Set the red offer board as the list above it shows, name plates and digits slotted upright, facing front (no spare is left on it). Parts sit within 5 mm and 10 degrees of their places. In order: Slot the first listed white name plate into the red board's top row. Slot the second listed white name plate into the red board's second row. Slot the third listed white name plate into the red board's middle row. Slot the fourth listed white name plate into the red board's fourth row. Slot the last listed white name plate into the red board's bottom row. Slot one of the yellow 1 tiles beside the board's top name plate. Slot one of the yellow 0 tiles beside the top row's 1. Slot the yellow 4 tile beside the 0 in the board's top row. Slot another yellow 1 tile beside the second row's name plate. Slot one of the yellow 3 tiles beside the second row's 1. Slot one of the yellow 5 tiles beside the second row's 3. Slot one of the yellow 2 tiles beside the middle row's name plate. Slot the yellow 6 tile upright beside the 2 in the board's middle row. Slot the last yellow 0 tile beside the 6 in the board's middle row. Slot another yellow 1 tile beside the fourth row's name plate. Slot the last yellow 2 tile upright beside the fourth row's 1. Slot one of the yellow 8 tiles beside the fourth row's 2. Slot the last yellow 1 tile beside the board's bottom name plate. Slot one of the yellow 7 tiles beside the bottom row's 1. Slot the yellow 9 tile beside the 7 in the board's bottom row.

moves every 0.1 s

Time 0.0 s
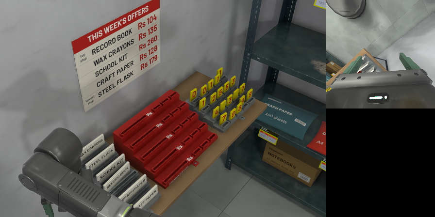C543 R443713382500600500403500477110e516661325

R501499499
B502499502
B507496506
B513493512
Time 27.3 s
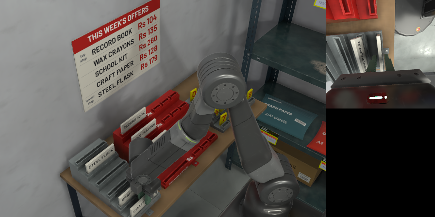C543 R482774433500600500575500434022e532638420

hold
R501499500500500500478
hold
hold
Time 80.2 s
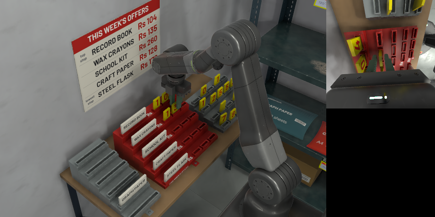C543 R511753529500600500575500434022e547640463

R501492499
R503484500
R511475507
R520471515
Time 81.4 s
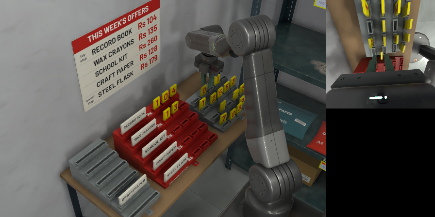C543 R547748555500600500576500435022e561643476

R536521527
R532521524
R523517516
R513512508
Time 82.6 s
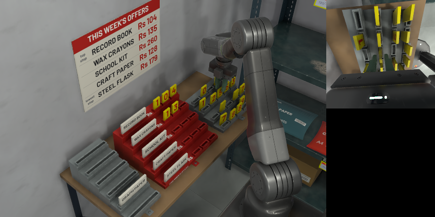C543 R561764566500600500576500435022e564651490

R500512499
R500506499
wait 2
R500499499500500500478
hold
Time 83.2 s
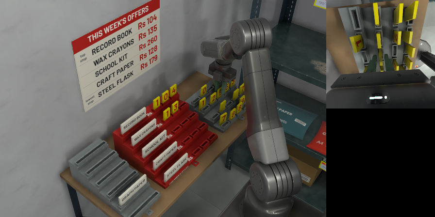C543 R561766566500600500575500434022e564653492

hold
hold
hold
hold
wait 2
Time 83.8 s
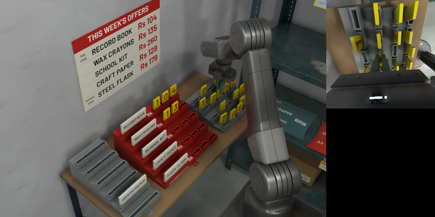C543 R561766566500600500575500434007e564653492

R501492499
R501483499
R500471498
R497461497
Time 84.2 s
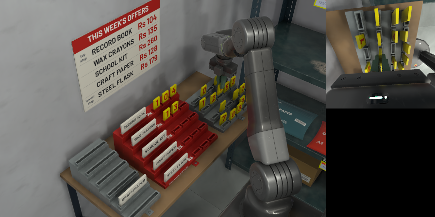C543 R561757566500600500575500434007e565650489

R488459490
R477464483
R467473476
R462482473
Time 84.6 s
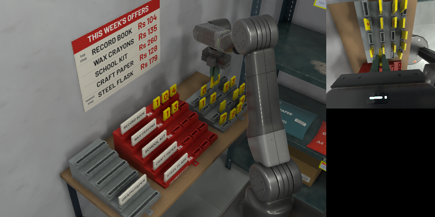C543 R550744559500600500575500434007e563643478

R460489471
R459494471500500500500
R459498470
R460502470
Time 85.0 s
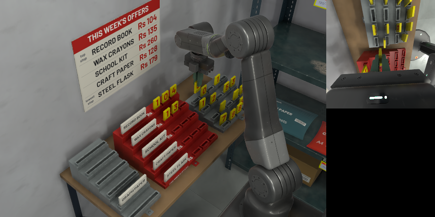C543 R532742546501600500575500434007e557640469

R462507472
R467512476
R478514484
R489512492
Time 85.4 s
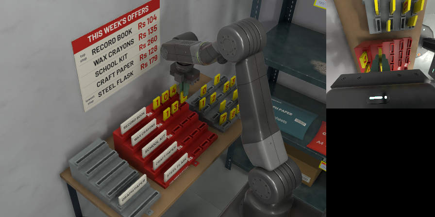C543 R520747538501600500575500434007e551640466

R497506496
R500501498
hold
hold
R501503499
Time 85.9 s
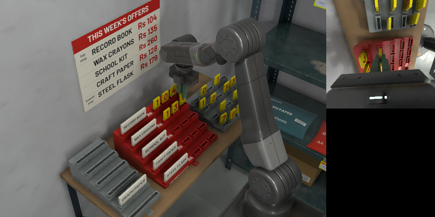C543 R519748538500600500575500434007e551640466

R501507499
R501510499
R501510499
R501507499
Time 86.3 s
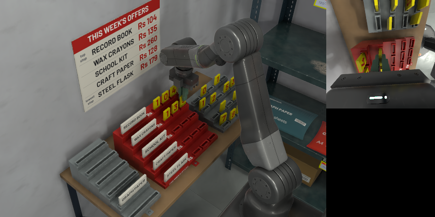C543 R519752538500600500575500434007e549641468

R501504499500500500515
hold
hold
hold
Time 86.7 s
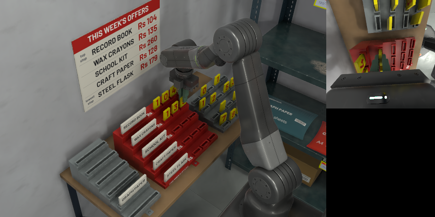C543 R519754538500600500575500434019e549641468

hold
hold
hold
hold
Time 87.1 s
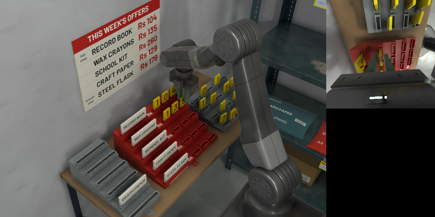C543 R519754538500600500575500434022e549641468

hold
R500491499
R502482500
R511473505
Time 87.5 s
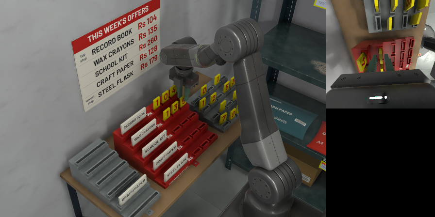C543 R519750538500600500575500434022e550640467

R522470511
R533483518
R542501522500499500500
R544515524
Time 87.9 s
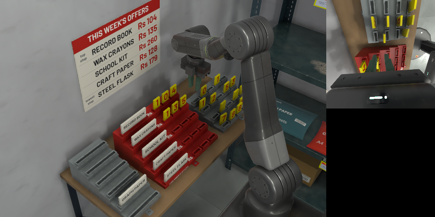C543 R530743544500600500575500434022e557639468

R542522523
R538527521
R534528518
R523523512
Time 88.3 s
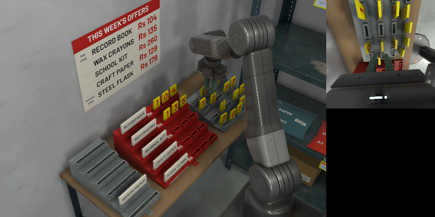C543 R548753554500600500576500435022e561644479

R512516505
R505508500
R501502499
hold
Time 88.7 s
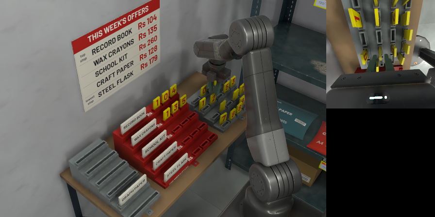C543 R553759556500600500576500435022e561646482

hold
R500507499
R500514499
R499515499
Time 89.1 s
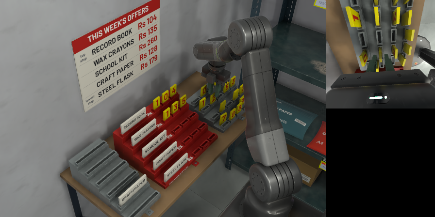C543 R553763557500600500576500435022e561647484

R499512499
hold
R501501498
hold
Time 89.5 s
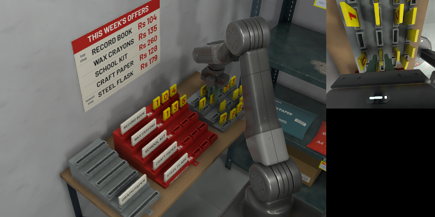C543 R553766557500600500576500435022e560648485

R500499499501500500478
hold
hold
hold
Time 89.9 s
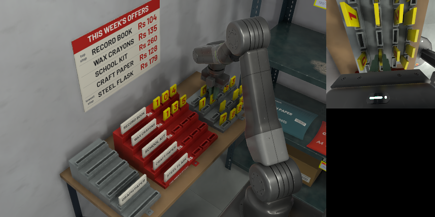C543 R553766557500600501576500435007e560648485

hold
hold
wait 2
R500493499
R500484499
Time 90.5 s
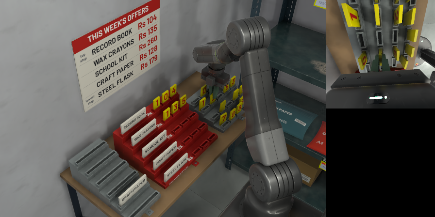C543 R553764557500600500576500435007e560648485

R500471498
R498461496
R490461486
R480468475
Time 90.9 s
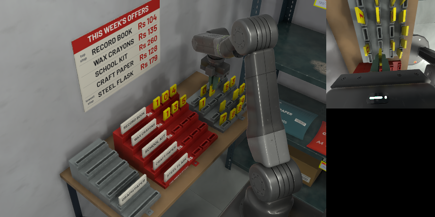C543 R551751554500600501576500435007e562642476

R472479467
R469488463
R468495462
R468498461
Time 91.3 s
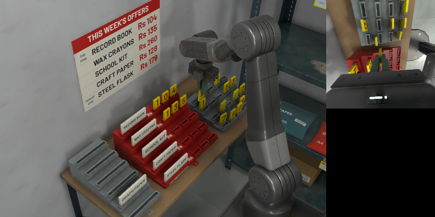C543 R536745537501600501576500435007e560636464

R468501461
R468504462
R469507462
R469509463
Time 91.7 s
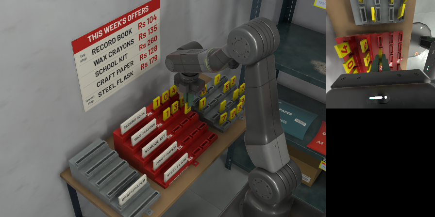C543 R523747523501600501576500435007e556634455

R471513465
R475516470
R484515480
R492512489
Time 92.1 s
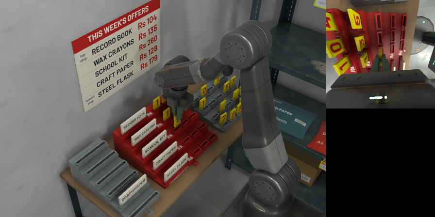C543 R512754510500600501576500435007e551634452

R498507496
R500502499
hold
hold
R501503499499501501500
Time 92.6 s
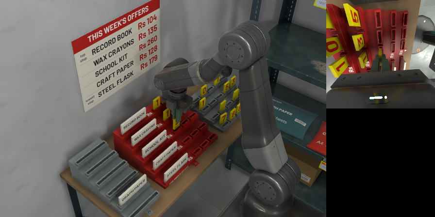C543 R512755510500600501576500435007e550635452

R501506499
R501509500500501500500
R501510500
R501508499
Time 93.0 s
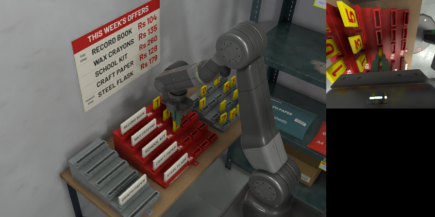C543 R512759510500600500575500434007e548636454

R501504499500500500515
hold
hold
hold
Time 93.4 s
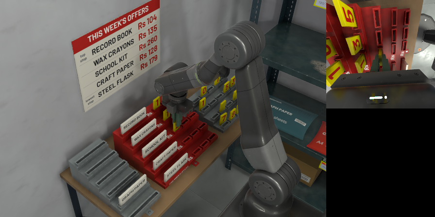C543 R512760510500600500575500434017e548636454

hold
hold
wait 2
R500493500
R502484501
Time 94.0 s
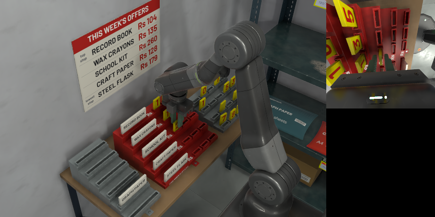C543 R512759510500600500575500434022e548636454

R511474507
R521470514
R531477522
R538489529
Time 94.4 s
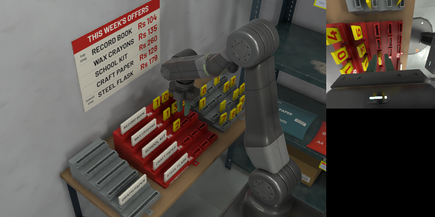C543 R520748516500600500575500434022e556633452

R541499532
R542505531500499500500
R542509531
R541511531
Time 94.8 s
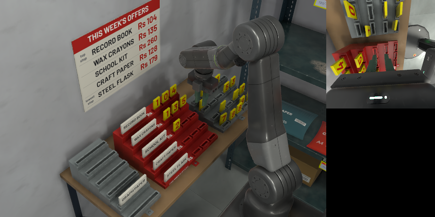C543 R536749528499600499576500434022e560635460

R540514530
R539516529
R538519527
R533520524
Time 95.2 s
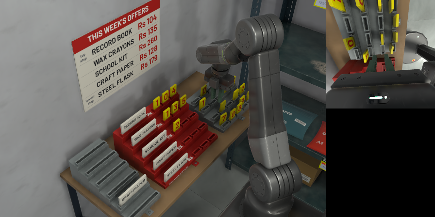C543 R556757543499600499576500435022e564639472

R523517517
R513512509
R505506503
hold
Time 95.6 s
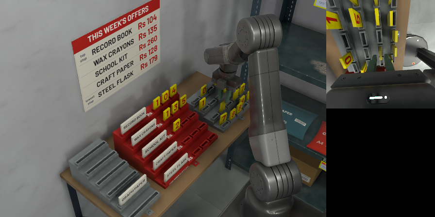C543 R563763548499600499576500435022e566643479

hold
R500499498
R500501498
R500507498
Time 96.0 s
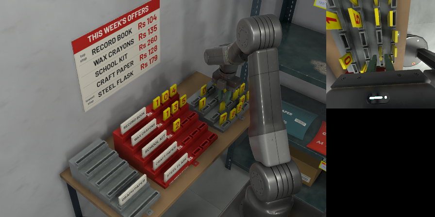C543 R563764548500600500576500435022e566643479

R500514498501500500500
R500515499
R500512499
R500506499
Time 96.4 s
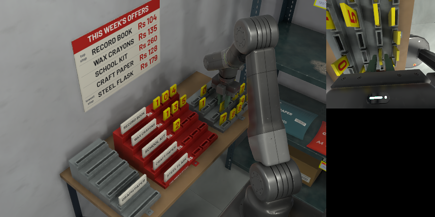C543 R563770548500600500576500435022e565645482

hold
hold
R500499498500500500478
hold
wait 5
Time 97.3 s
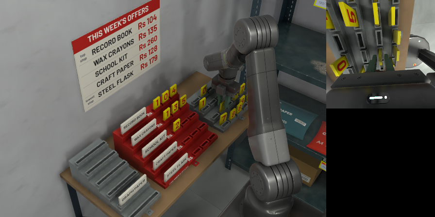C543 R563770548500600500576500435014e565645482

hold
hold
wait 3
R500497499
R500494499
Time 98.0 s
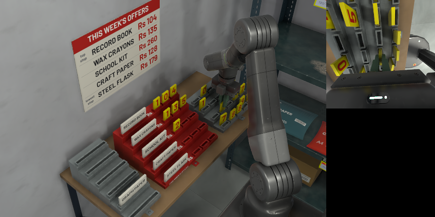C543 R563769548500600500576500435007e565645482

R500489499
R499484498500502500500
R495481495500508500500
R489480491500516500500
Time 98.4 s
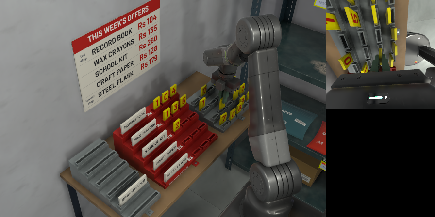C543 R561763547500600500570500428007e565643479

R483482487500529500500
R479485484500541500500
R478488484500549500500
R477490483500553500500
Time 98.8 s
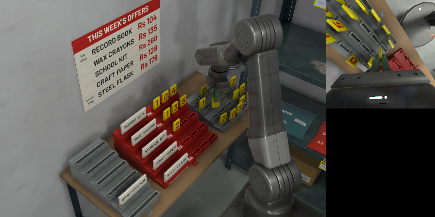C543 R552757541500600501513501401007e563639471

R477492483500554500500
R477493482499554500500
R476493482499555501500
R476494483500555501500
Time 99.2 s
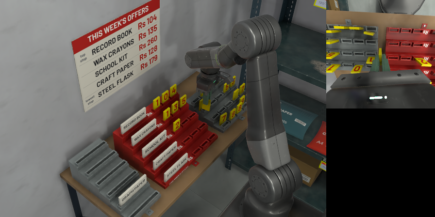C543 R541754533500600500436500423007e560637465

R476495483500555500500
R476496482500555500500
R476497482500554500500
R477498482500554501500
